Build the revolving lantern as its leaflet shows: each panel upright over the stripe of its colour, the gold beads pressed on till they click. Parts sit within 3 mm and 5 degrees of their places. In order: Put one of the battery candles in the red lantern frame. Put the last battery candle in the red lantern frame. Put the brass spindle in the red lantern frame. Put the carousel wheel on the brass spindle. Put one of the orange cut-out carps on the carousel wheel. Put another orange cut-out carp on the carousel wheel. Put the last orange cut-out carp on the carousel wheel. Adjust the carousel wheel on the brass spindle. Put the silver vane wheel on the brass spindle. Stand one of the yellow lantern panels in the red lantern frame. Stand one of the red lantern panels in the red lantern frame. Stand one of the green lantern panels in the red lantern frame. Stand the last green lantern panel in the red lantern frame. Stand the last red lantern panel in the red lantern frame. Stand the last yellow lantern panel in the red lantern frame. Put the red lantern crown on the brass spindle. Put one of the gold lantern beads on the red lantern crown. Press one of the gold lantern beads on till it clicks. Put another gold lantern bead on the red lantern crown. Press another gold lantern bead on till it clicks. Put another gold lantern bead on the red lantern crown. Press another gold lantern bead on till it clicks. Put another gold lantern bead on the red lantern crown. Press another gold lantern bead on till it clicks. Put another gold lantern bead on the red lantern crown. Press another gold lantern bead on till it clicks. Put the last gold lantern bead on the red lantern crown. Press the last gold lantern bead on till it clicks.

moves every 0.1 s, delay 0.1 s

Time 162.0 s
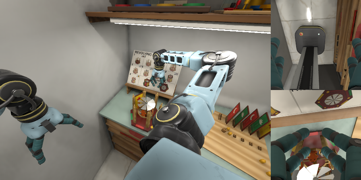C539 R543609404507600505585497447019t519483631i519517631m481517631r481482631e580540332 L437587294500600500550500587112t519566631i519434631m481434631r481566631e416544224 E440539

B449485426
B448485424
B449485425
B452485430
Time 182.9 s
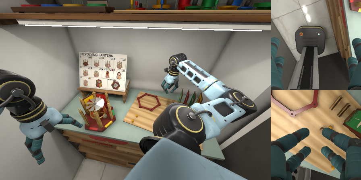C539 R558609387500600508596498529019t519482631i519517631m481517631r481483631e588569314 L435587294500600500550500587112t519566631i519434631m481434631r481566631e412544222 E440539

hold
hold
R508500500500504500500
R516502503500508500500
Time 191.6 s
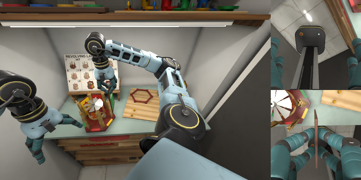C539 R468579353503600509600497506000t519494630i519507630m481507631r481494631e538553355 L436587294500600500550500587112t519566631i519434631m481434631r481566631e414544223 E440539

B520533463
B513521476
hold
hold
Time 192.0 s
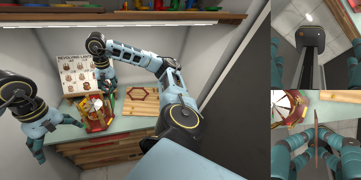C539 R468579353503600509600497506000t519494630i519507630m481507631r481494631e539553355 L437587294500600500550500587112t519566631i519434631m481434631r481566631e414544223 E440539

hold
hold
hold
R497499496500500499500
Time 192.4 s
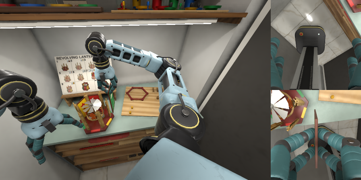C539 R468579352502600508600497506000t519494630i519507630m481507631r481494631e536553354 L436587294500600500550500587112t519566631i519434631m481434631r481566631e412544222 E440539

hold
Rt500521487i500464472m500462469
hold
hold
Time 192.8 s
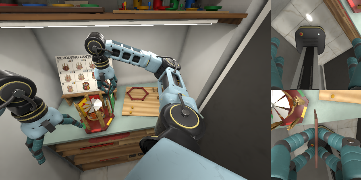C539 R468579352503600508600496506000t519494630i519507630m481507631r481494631e537553354 L436587294500600500550500587112t519566631i519434631m481434631r481566631e413544222 E440539

hold
hold
R493499497500496500500
R488499497500491500500
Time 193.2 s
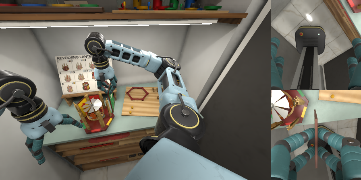C539 R468579352503600508600496507000t519494630i519507630m481507631r481494631e537553355 L436587294500600500550500587112t519566631i519434631m481434631r481566631e413544222 E440539

R482499498499487500500
R480499499499485501500
R478499500499483501500
R478499502500482501500
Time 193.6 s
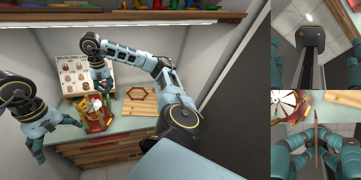C539 R461579352502600507598497522000t519494630i519507630m481507631r481494631e531553355 L436587294500600500550500587112t519566631i519434631m481434631r481566631e413544222 E440539

R477499504500480501500
R476499507500477500500
R472499510500473500500
R467499515500469500500e474493498
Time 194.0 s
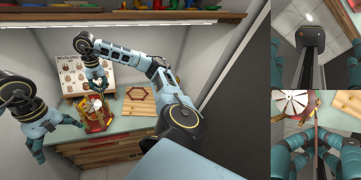C539 R454579355500600507590497544000t519494630i519507630m481507631r481494631e525552355 L436587294500600500550500587112t519566631i519434631m481434631r481566631e413544222 E440539

R462500518500467501500e471491497
R458499520501467501500e466491495
R452499516501473501500e457492491
R447499508501481501500
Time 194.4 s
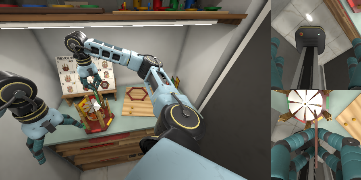C539 R441580360498600505570497572000t519494630i519507630m481507631r481494631e514550354 L436588294500600500550500587112t519566631i519434631m481434631r481566631e413545222 E440539

R443499495501493501500
R442499482501502501500
R448499474501508501500
R457499473502510501500
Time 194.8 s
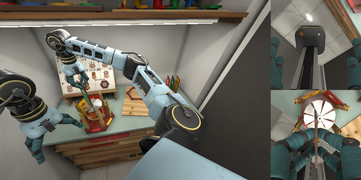C539 R424579358498600505567497575000t519494630i519507630m481507631r481494631e498547347 L436587294500600500550500587112t519566631i519434631m481434631r481566631e413544222 E440539

R468499476501510501500
R477499481501508501500
R484499485501506501500
R489499488501504501500
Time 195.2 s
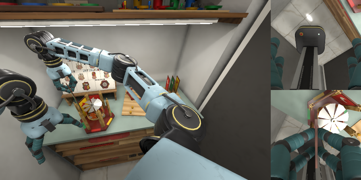C539 R415579352498600506573497568000t519494630i519507630m481507631r481494631e489546342 L436587294500600500550500587112t519566631i519434631m481434631r481566631e413544222 E440539

R493499492
hold
hold
hold
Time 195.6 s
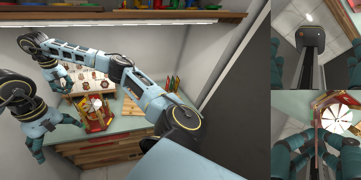C539 R413579350498600507575497567000t519494630i519507630m481507631r481494631e488546341 L436587294500600500550500587112t519566631i519434631m481434631r481566631e413544222 E440539

hold
R502503499
R502506499500501501500
R502509499
R501510499
R501514498
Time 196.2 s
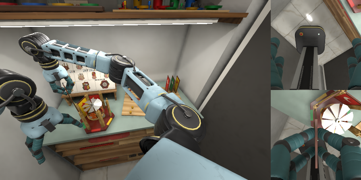C539 R413581350497600507575498566000t519494630i519507630m481507631r481494631e489547342 L436587294500600500550500587112t519566631i519434631m481434631r481566631e413544222 E440539

R501519498
R501529498
R501537499
R501544499
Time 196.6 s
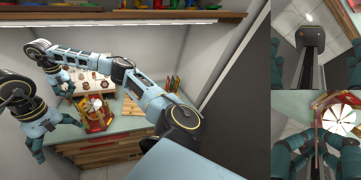C539 R413587350497600507575498566000t519494630i519507630m481507631r481494631e490551344 L436587294500600500550500587112t519566631i519434631m481434631r481566631e413544222 E440539

R501546498
R501547498
R501547498
R501548498
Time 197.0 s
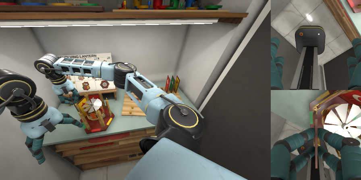C539 R413602350497600507575498566000t519494630i519507630m481507631r481494631e491557345 L436587294500600500550500587112t519566631i519434631m481434631r481566631e413544222 E440539

R501547498
R501541498
R501533498
R501524498500500500500
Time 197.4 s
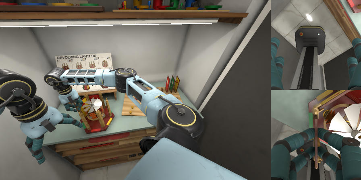C539 R413616350497600507575498566000t519494630i519507630m481507631r481494631e492563345 L436587294500600500550500587112t519566631i519434631m481434631r481566631e413544222 E440539

R501517498
R501511498t499521488i500464471
R501505499
hold
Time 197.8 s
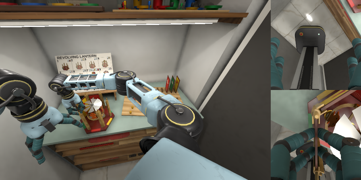C539 R413622350497600507575498566000t519494630i519507630m481507631r481494631e492564345 L436587294500600500550500587112t519566631i519434631m481434631r481566631e413544222 E440539

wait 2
Rt500511495i500480489m500478488r500521489
Rt501500500i500500501m500499500r500499500
Rt500498500i500502500m500502500r500498500
Rt500496500i500504500m500504500r500496500
Rt500496499i500504499m500504499r500496499
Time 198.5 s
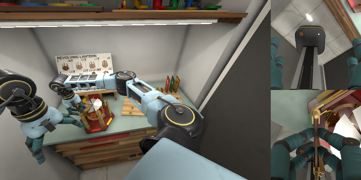C539 R413622351497600507575498566002t519491630i519509631m481509632r481491632e491565345 L436587294500600500550500587112t519566631i519434631m481434631r481566631e413544222 E440539

hold
Rt500498500m500503500r500497500
Ri500501500
R501494498t500499501i500501501r500498500
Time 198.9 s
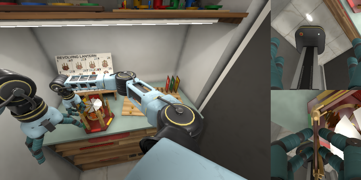C539 R413622350497600506575498566009t519488630i519512630m481513631r481487631e492565344 L436587294500600500550500587112t519566631i519434631m481434631r481566631e413544222 E440539

R500486498t500499501i500501501m500501500
R500475498t500499501
R500465498i500501500
R501462498
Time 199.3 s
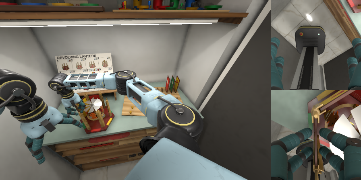C539 R413616350497600506575498566011t519486631i519514631m481514631r481486631e492562345 L436587294500600500550500587112t519566631i519434631m481434631r481566631e413544222 E440539

R501465499
R501474499
hold
hold
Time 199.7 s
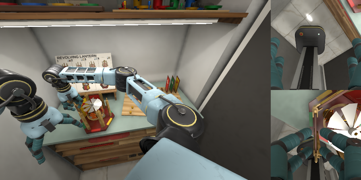C539 R413608350497600507575498566012t519486631i519514631m481514631r481486631e492559345 L436587294500600500550500587112t519566631i519434631m481434631r481566631e413544222 E440539

hold
hold
hold
Re499493500
R500499498e499484499 Le500501501
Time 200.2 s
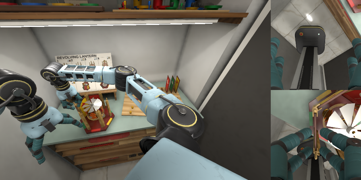C539 R413607350497600506575498566012t519486631i519514631m481514631r481486631e491558345 L436587294500600500550500587112t519566631i519434631m481434631r481566631e413544222 E440539

Re498474498
Re498470497
Re499469496
Re497466493
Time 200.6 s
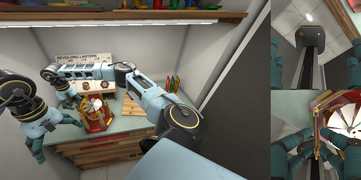C539 R413607350497600507575498566012t519486631i519514631m481514631r481486631e491550344 L436587294500600500550500587112t519566631i519434631m481434631r481566631e413544222 E440539

Re495467491
R501498499500500500500e494469489
R501498499e495478491
hold
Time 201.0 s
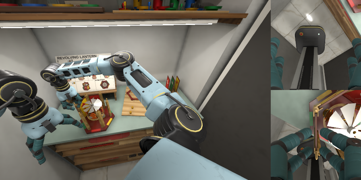C539 R413608350497600506575498566012t519486631i519514631m481514631r481486631e491540342 L436587294500600500550500587112t519566631i519434631m481434631r481566631e413545222 E440539

hold
R501499499
hold
hold
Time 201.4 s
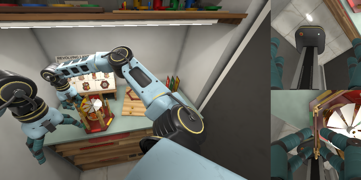C539 R413608350497600506575498566012t519486631i519514631m481514631r481486631e490539341 L436587294500600500550500587112t519566631i519434631m481434631r481566631e413545222 E440539

hold
R510499501500501500500
R521498506500503500500
R538497512500506500500
R551497517500508500500t500496500i500503500m500504500r500497500
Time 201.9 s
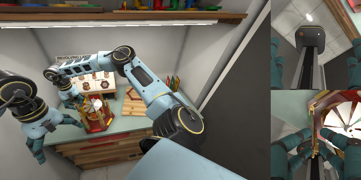C539 R418608352497600507577498564012t519486631i519514631m481514631r481486631e496538344 L436587294500600500550500587112t519566631i519434631m481434631r481566631e413545222 E440539

R562496520500510500500
R568497522500511500500i500503500r500497500e563505522
R571496523500512499500e566509518
R572496523500512499500e567515514
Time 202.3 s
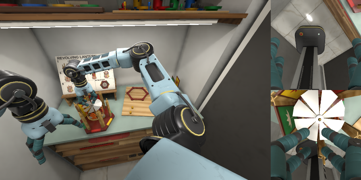C539 R437607359497600507583499555019t519482631i519517631m481517631r481483631e515538351 L436587294500600500550500587112t519566631i519434631m481434631r481566631e413545222 E440539

R572497523500512499500e569521509
R572498523500512499500e568525504
R573500523500512499500
R573502524500512498500
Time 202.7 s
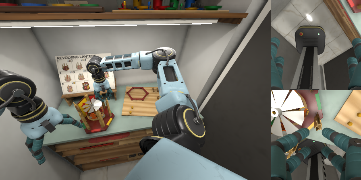C539 R459606367498600507590499544019t519482631i519517631m481518631r481482631e537545354 L436587294500600500550500587112t519566631i519434631m481434631r481566631e413545222 E440539

R573504524500512498500
R572505524500512498500
R573506523500512498500
R573506523500512498500
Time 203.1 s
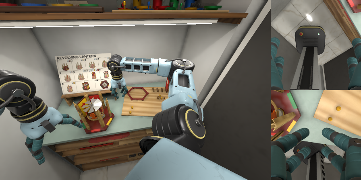C539 R481607375499600507594499533019t519482631i519517631m481518631r481482631e555556349 L436587294500600500550500587112t519566631i519434631m481434631r481566631e412545222 E440539

R573506524501512498500
R573506524501512498500
R573506524501512498500
R574506524500512498500e529526471
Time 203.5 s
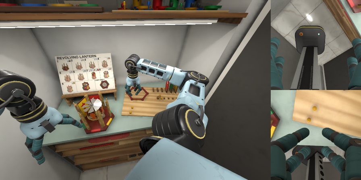C539 R503609383500600508598498521019t519482631i519517631m481518631r481482631e568566341 L436587294500600500550500587112t519566631i519434631m481434631r481566631e412545222 E440539

R574507524500512499500
R574507524500512499500e523513474
R574507523501512499500
R574506523501512498500
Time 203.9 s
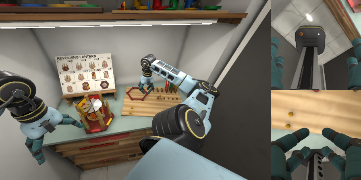C539 R525612391501600507600499509019t519482631i519517631m481518631r481482631e576572332 L436587294500600500550500587112t519566631i519434631m481434631r481566631e412545222 E440539

R574505524501512498500
R574505524501512498500e509502488
R574505524501512499500e507500491
R573505523501512499500e504500495
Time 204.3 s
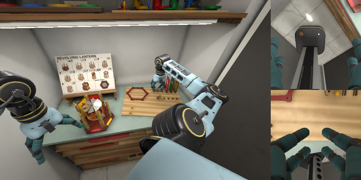C539 R547614399503600507600498496019t519482631i519517631m481518631r481482631e580573327 L435587294500600500550500587112t519566631i519434631m481434631r481566631e412545222 E440539

R570505522501512499500e501498500
R564505520501511498500e499496503
R553503516501509498500e497497505
R540502512501506498500e497496506
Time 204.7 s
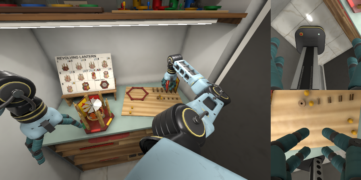C539 R567616406504600507599498484019t519482631i519517631m481518631r481482631e580572327 L435587294500600500550500587112t519566631i519434631m481434631r481566631e412545222 E440539

R525501507501504499500
hold
R506499500
hold
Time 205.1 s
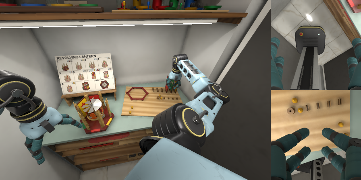C539 R573616408504600507598497481019t519482631i519517631m481518631r481482631e580572328 L435587294500600500550500587112t519566631i519434631m481434631r481566631e412545222 E440539

hold
hold
B500499500
B496494503
B490484509
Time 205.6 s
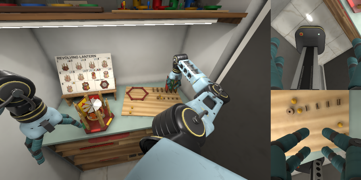C539 R573616408505600507598497481019t519482631i519517631m481518631r481482631e580572329 L435587294500600500550500587112t519566631i519434631m481434631r481566631e413545222 E440539

B483473515
B477462520
B472454524
B470448528
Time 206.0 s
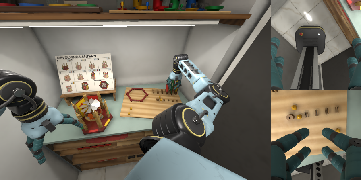C539 R574615408505600508598497481019t519482631i519517631m481518631r481482631e582572331 L436587294500600500550500587112t519566631i519434631m481434631r481566631e416545223 E440539

B468446529
B468447529
B470450527
B474456524
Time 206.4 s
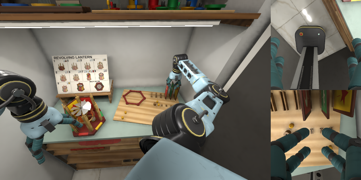C539 R573616408505600507598497481019t519482631i519517631m481518631r481482631e581572330 L435587294500600500550500587112t519566631i519434631m481434631r481566631e414545222 E440539

B479465519
B485475513
B492487507
hold
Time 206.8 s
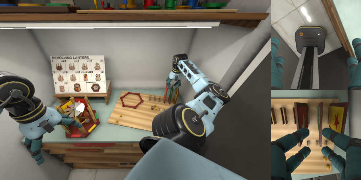C539 R572616407504600507598497481019t519482631i519517631m481518631r481482631e578572327 L435587293500600500550501587112t519566631i519434631m481434631r481566631e411545221 E440539

hold
hold
hold
hold
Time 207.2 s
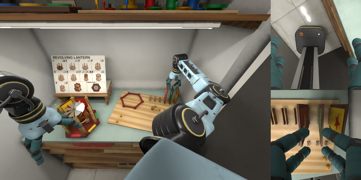C539 R573615408505600508598497481019t519482631i519517631m481518631r481482631e580572329 L435587294500600500550500587112t519566631i519434631m481434631r481566631e413545222 E440539

hold
hold
hold
R505500500
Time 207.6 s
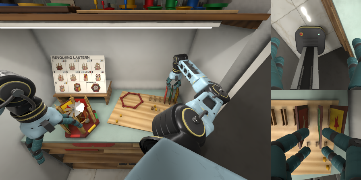C539 R573616408505600507598497481019t519482631i519517631m481518631r481482631e579572328 L435587294500600500550500587112t519566631i519434631m481434631r481566631e412545222 E440539

R512502503500501500500
R517503505500502500500
R516503505
R512501503
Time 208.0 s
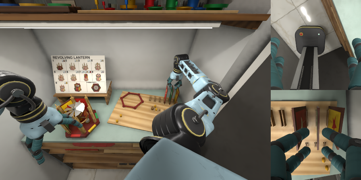C539 R577617409505600507598497480019t519482631i519517631m481518631r481482631e579571329 L435587294500600500550500587112t519566631i519434631m481434631r481566631e412545222 E440539

R506500500
hold
hold
hold
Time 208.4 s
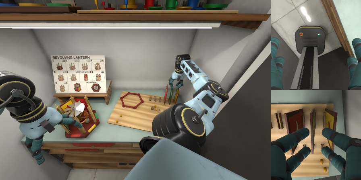C539 R579617410505600507598497479019t519482631i519517631m481518631r481482631e579570330 L435587294500600500550500587112t519566631i519434631m481434631r481566631e412545222 E440539

R499504501
R497508502
R496513502
R496516501
R498518500
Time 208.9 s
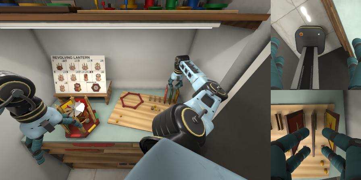C539 R578620411505600507598497479019t519482631i519517631m481518631r481482631e578571330 L435587294500600500550500587112t519566631i519434631m481434631r481566631e412545222 E440539

R499518499
Re498506500
R500507498
hold
